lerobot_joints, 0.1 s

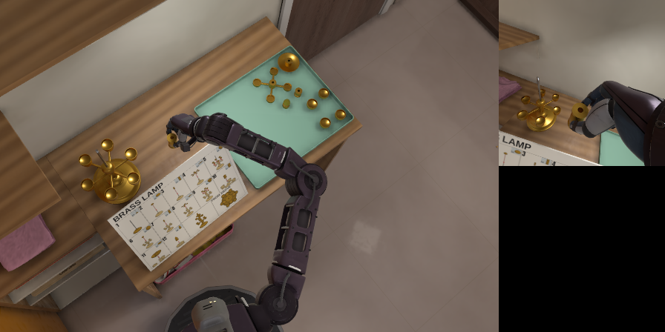R joints 95 47 -75 91 86 -66 48, 584 -125 401, -5 42 -91, 100 9 -1, 10, tips 13 23 104, 14 53 105, 5 38 53, -9 36 47, -18 35 43. Torso joints 679. Base. Camera 85 -10 1688, 25 -20 -95, -46 -88 6
{"j1.pos": 94.8, "j2.pos": 47.2, "j3.pos": -75.4, "j4.pos": 90.8, "j5.pos": 86.1, "j6.pos": -65.7, "j7.pos": 48.2, "grip.pos": 13, "thumb_x.pos": 12.9, "thumb_y.pos": 22.6, "thumb_z.pos": 104.4, "index_x.pos": 14.1, "index_y.pos": 53.2, "index_z.pos": 105.1, "middle_x.pos": 5.5, "middle_y.pos": 37.6, "middle_z.pos": 52.6, "ring_x.pos": -8.5, "ring_y.pos": 35.9, "ring_z.pos": 47.2, "little_x.pos": -18.3, "little_y.pos": 34.8, "little_z.pos": 42.9, "t1.pos": 679.3, "forward.pos": 0.0, "left.pos": 0.0, "turn_left.pos": 0.0}

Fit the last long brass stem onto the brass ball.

{"j1.pos": 94.7, "j2.pos": 37.8, "j3.pos": -76.2, "j4.pos": 84.4, "j5.pos": 82.2, "j6.pos": -64.7, "j7.pos": 51.6, "grip.pos": 0, "thumb_x.pos": 14.9, "thumb_y.pos": 41.5, "thumb_z.pos": 98.4, "index_x.pos": 16.1, "index_y.pos": 35.5, "index_z.pos": 98.2, "middle_x.pos": 5.5, "middle_y.pos": 37.7, "middle_z.pos": 52.5, "ring_x.pos": -8.6, "ring_y.pos": 35.4, "ring_z.pos": 47.7, "little_x.pos": -18.0, "little_y.pos": 34.8, "little_z.pos": 42.9, "t1.pos": 679.3, "forward.pos": 0.2, "left.pos": -0.1, "turn_left.pos": 0.0}
